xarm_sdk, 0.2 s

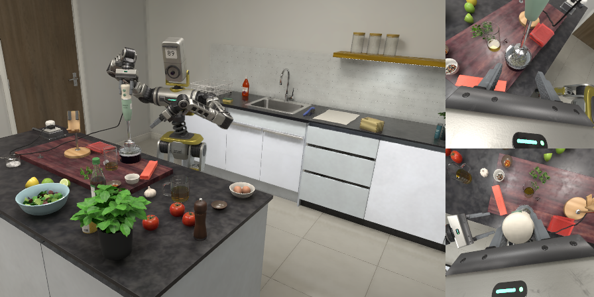R 518 -107 421, 38 6 -92, 15 -99 0, 44. L 496 43 257, 12 -76 -64, -99 -16 0, 71. Base. Camera 2198 851 831, -91 -22 -36, -25 97 3
right.set_servo_cartesian([517.9, -106.8, 421.1, -179.8, -22.9, 8.7])
right.set_gripper_position(341)
left.set_servo_cartesian([496.4, 42.6, 257.0, 179.7, -49.9, -80.8])
left.set_gripper_position(547)
base.move(0.0, 0.0, 0.0)

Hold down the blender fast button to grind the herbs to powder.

right.set_servo_cartesian([516.6, -106.2, 418.1, -179.7, -23.0, 8.6])
right.set_gripper_position(263)
left.set_servo_cartesian([495.6, 42.7, 257.4, 179.8, -49.9, -80.9])
